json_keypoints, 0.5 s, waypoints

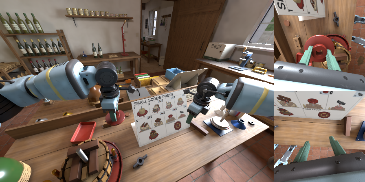R 504 -307 218, 0 0 -100, 61 -80 -1, 59. L 460 103 301, 1 0 -100, -100 0 -1, 41. Base. Camera 168 0 636, 82 0 -57, 0 -100 0
{"right": {"points": [504.9, -307.9, 338.0, 480.4, -276.0, 218.2, 528.4, -339.0, 217.8]}, "left": {"points": [459.0, 103.1, 420.5, 429.8, 103.3, 300.3, 490.3, 103.3, 300.8]}, "base": [0.0, 0.0, 0.000]}

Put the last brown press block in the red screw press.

{"right": {"points": [555.5, -433.6, 296.8, 533.2, -401.1, 176.8, 578.0, -466.3, 176.9]}, "left": {"points": [458.6, 102.8, 422.2, 434.5, 103.0, 302.0, 485.0, 103.1, 302.5]}, "base": [-0.1, 0.0, 0.000]}
